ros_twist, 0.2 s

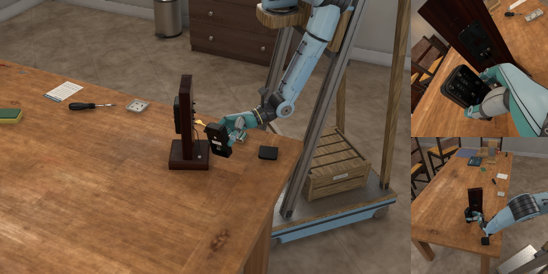R 626 424 136, 73 59 -34, 59 -80 -12, 61, tips 19 14 128, 24 90 128, 0 90 132, -13 107 122, -28 104 102. Camera 1040 1541 1069, -24 -75 -61, -95 32 -2

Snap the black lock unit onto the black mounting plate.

twist: {linear: {x: -0.017, y: -0.049, z: 0.023}, angular: {x: 0.04, y: -0.06, z: -0.69}}
gripper: {position: 0.047}
thumb: {thumb_x: 0.000, thumb_y: 0.000, thumb_z: 0.000}
index: {index_x: 0.000, index_y: 0.000, index_z: 0.000}
middle: {middle_x: 0.000, middle_y: 0.000, middle_z: 0.000}
ring: {ring_x: 0.000, ring_y: 0.000, ring_z: 0.000}
little: {little_x: 0.000, little_y: 0.000, little_z: 0.000}
